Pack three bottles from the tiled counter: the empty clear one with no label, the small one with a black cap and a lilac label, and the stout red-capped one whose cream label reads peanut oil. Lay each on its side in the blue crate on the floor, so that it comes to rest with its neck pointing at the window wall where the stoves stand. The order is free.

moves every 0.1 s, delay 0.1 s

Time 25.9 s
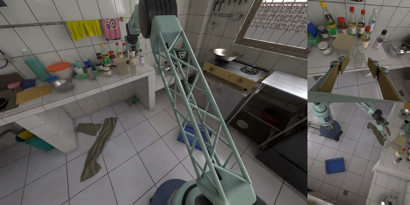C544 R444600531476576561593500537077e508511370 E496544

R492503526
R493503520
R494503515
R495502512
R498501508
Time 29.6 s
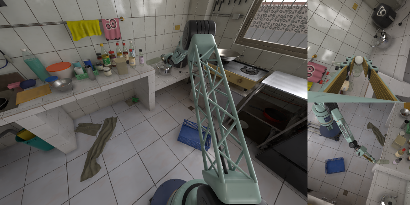C544 R532622565471526592536592486032e555529390 E496544

R526534529506498517500
R516532534505499513500
R508530536504499509500
R499525534503500505500
R496518529503502502500
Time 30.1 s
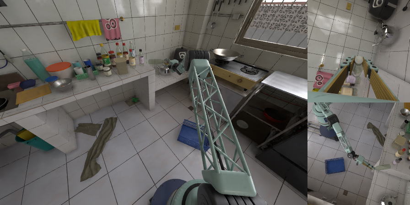C544 R542639582462513592514599492032e567563402 E496544

R494510522
R495507517
R496504510
R498501505
hold
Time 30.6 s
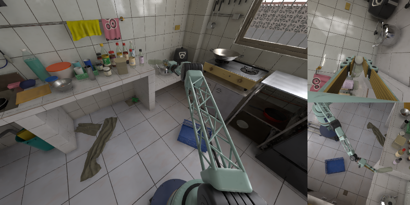C544 R540644591463511592513599494032e566583406 E496544

R499499500500500500500
hold
hold
hold
hold
R491500505
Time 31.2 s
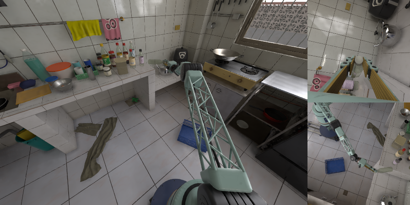C544 R540643591463511592513599494032e565584406 E496544

R481501510
R473502514
R472502514501501501500
R471501514
R471502513
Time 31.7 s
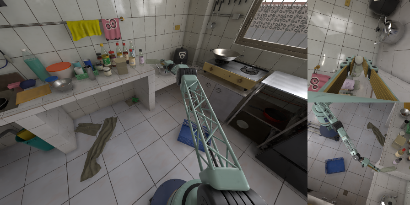C544 R527644597463511592513599493032e558596407 E496544

R475501510
R479501505502500501500
R483500501501499501500
R487500500501498500500
R491499499501497500500
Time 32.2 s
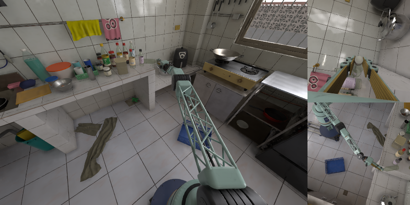C544 R517644599462510592512599494032e553604407 E496544

R494499497501497500500
R495499497500496501500
R495499496500495500500
R495501496500495500500
R494500494501495500500
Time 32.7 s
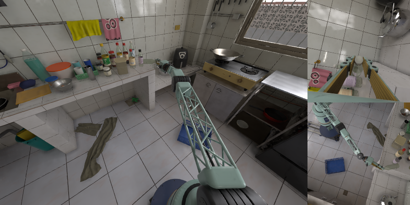C544 R514644598457510590513599495032e553607407 E496544

R494501494500495500500
R494500492500494500500
R494500492500494501500
R493499491500494501500
R492500491500495500500
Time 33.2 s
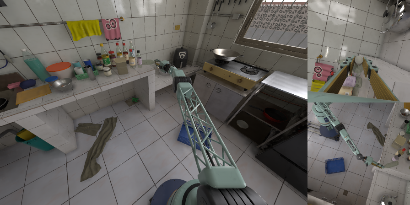C544 R511645595449510586513599496032e555609407 E496544

R493499491500495500500
R493500491499494500500
R493501491499494500500
R493500490500494500500
R494500490500495500500
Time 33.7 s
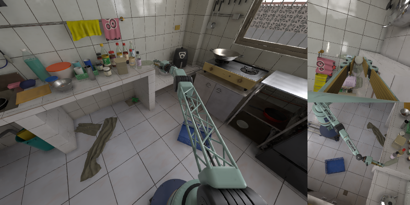C544 R507644590442510581513599497032e556607407 E496544

R494500490500495500500
R494500490500495500500
R495500491500495500500
R497499492500495500500
R505499496500497500500
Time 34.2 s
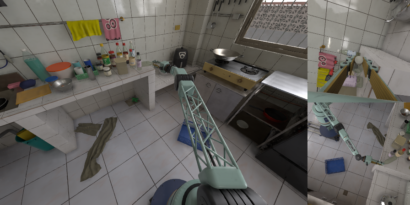C544 R504645586436510576514599498032e557604407 E496544

R514499500500500500500
R519500502500501501500
R517500502
R510501502500501500500
R504500501
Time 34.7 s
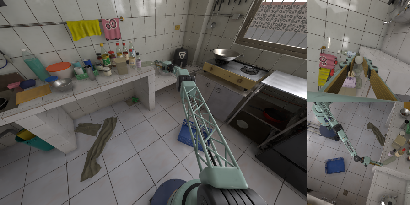C544 R511644586435510576514599498032e562606407 E496544

hold
hold
hold
hold
hold
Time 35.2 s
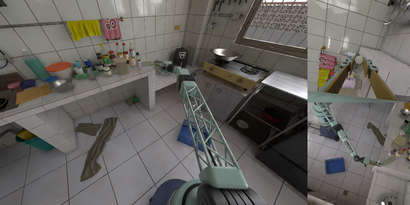C544 R511644586436510576514599498032e562605407 E496544

hold
hold
hold
hold
hold
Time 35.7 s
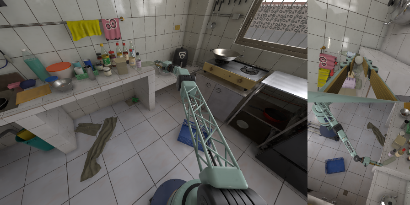C544 R511644586436510576514599498032e562605407 E496544

hold
hold
hold
hold
hold
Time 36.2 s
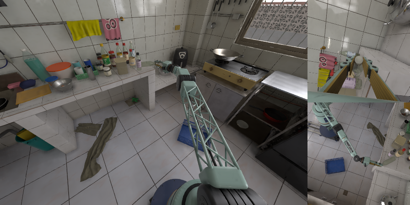C544 R511644586436510576514599498032e562605407 E496544

hold
hold
hold
hold
hold
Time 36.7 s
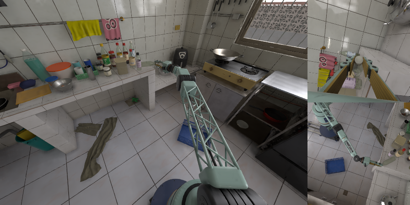C544 R511644586436510576514599498032e562605407 E496544

hold
hold
hold
hold
hold
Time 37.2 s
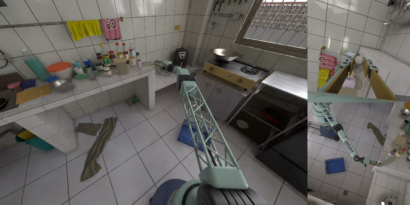C544 R511644586436510576514599498032e562605407 E496544

hold
R508498495
R518496490
R533492483
R542492477
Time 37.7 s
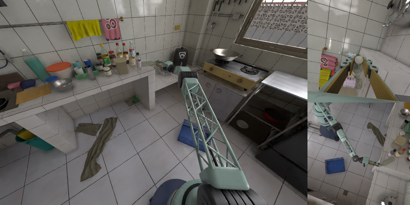C544 R518643583437509577513599499032e566594407 E496544

R548488472
R546487471498499498500
R531484472497500496500
R513482472496501494500
R498481472496503492500
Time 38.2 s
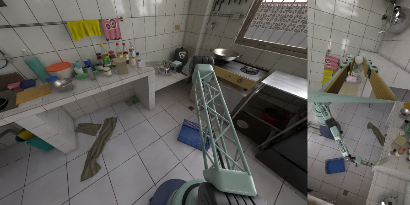C544 R537636568439512578516599498032e576565402 E496544

R486478472496504489500
R475477471496503487500
R466474471496503485500
R460472471498503483500
R454470472499502481500
